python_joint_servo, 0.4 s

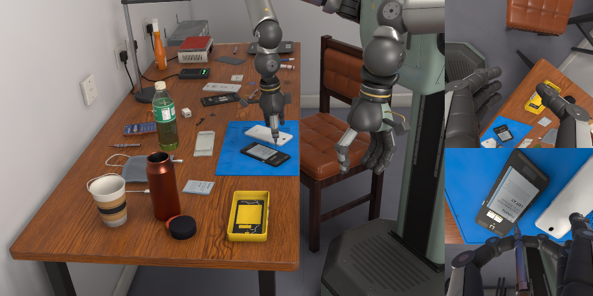R joints 116 35 -126 124 -60 10 -67, 414 -163 66, -7 3 -100, -48 -88 0, 5, tips 0 -13 129, 23 81 144, 0 10 131, -23 81 144. L joints 139 55 -126 125 -76 15 -26, 472 291 216, 18 0 -98, 98 -2 18, 52, tips 0 36 145, 23 -34 146, 0 -34 146, -23 -34 146. Torso joints 629. Base. Camera 1056 971 770, -33 -80 -49, -90 42 -8
right.servo_j([2.019, 0.606, -2.203, 2.169, -1.043, 0.176, -1.169])
right.gripper.move(0.005)
right.move_thumb(0.000, -0.013, 0.129)
right.move_index(0.023, 0.081, 0.144)
right.move_middle(0.000, 0.010, 0.131)
right.move_ring(-0.023, 0.081, 0.144)
left.servo_j([2.429, 0.963, -2.202, 2.186, -1.319, 0.263, -0.449])
left.gripper.move(0.052)
left.move_thumb(0.000, 0.036, 0.145)
left.move_index(0.023, -0.034, 0.146)
left.move_middle(0.000, -0.034, 0.146)
left.move_ring(-0.023, -0.034, 0.146)
torso.move(0.629)
base.move(0.000, 0.000, 0.000)

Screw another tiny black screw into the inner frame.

right.servo_j([2.035, 0.535, -2.221, 2.146, -1.063, 0.192, -2.106])
right.gripper.move(0.000)
right.move_thumb(0.000, 0.009, 0.111)
right.move_index(0.023, 0.082, 0.144)
right.move_middle(0.000, -0.023, 0.099)
right.move_ring(-0.023, 0.082, 0.144)
left.servo_j([2.429, 0.964, -2.202, 2.187, -1.319, 0.262, -0.449])
left.move_middle(0.000, -0.034, 0.147)
left.move_ring(-0.023, -0.034, 0.147)
